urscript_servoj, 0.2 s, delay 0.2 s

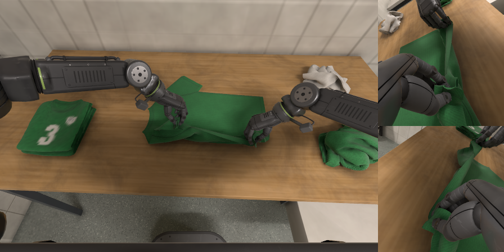R joints 66 61 -87 95 115 -60 -57, 435 -223 862, -23 1 -97, 13 99 -2, 0, tips 13 39 102, 19 51 105, 4 50 105, -11 45 102, -23 46 92. L joints 91 35 -110 95 116 -43 -30, 479 43 913, -19 2 -98, -20 98 5, 1, tips 15 -38 102, 20 -51 105, 3 -51 105, -11 -46 103, -24 -47 92. Torso joints 735. Base. Head 0 55. Camera 126 -1 1394, 57 0 -82, 0 -100 0
servoj([1.1552, 1.0588, -1.5228, 1.6663, 2.0060, -1.0520, -0.9976]) # right
rq_move(255) # right
set_thumb([0.013, 0.039, 0.102]) # right
set_index([0.019, 0.051, 0.105]) # right
set_middle([0.004, 0.050, 0.105]) # right
set_ring([-0.011, 0.045, 0.102]) # right
set_little([-0.023, 0.046, 0.092]) # right
servoj([1.5806, 0.6025, -1.9138, 1.6500, 2.0189, -0.7523, -0.5197]) # left
rq_move(253) # left
set_thumb([0.015, -0.038, 0.102]) # left
set_index([0.020, -0.051, 0.105]) # left
set_middle([0.003, -0.051, 0.105]) # left
set_ring([-0.011, -0.046, 0.103]) # left
set_little([-0.024, -0.047, 0.092]) # left
set_torso([0.735])
set_base([0.000, 0.000, 0.0000])
set_head([-0.0006, 0.9604])

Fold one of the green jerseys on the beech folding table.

servoj([1.1644, 0.9702, -1.5109, 1.4996, 2.0532, -1.1513, -1.0357]) # right
rq_move(253) # right
set_thumb([0.017, 0.061, 0.089]) # right
set_index([0.017, 0.034, 0.098]) # right
set_middle([0.004, 0.042, 0.102]) # right
servoj([1.4734, 0.4877, -1.8134, 1.3544, 2.1361, -0.9047, -0.7399]) # left
rq_move(255) # left
set_thumb([0.016, -0.061, 0.089]) # left
set_index([0.017, -0.034, 0.098]) # left
set_middle([0.004, -0.043, 0.101]) # left
set_ring([-0.011, -0.046, 0.102]) # left
set_little([-0.024, -0.046, 0.092]) # left
set_base([0.000, 0.000, 0.0002])
